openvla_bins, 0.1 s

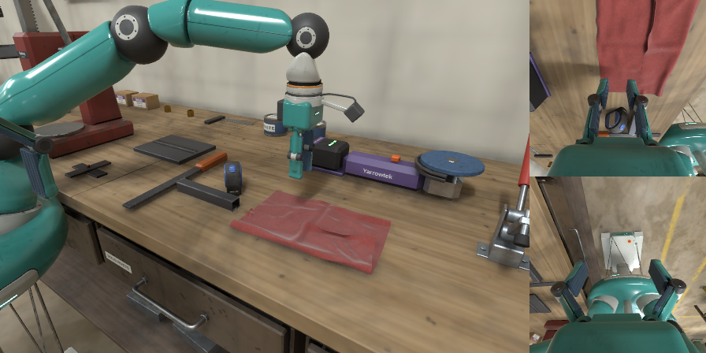R -233 36 256, 1 90 43, -56 36 -75, 96. L 70 -18 623, 1 90 43, -53 37 -77, 30. Camera 346, -1 -90 -43

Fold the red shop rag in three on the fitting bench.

128 128 128 128 128 128 255 130 135 142 127 127 128 79
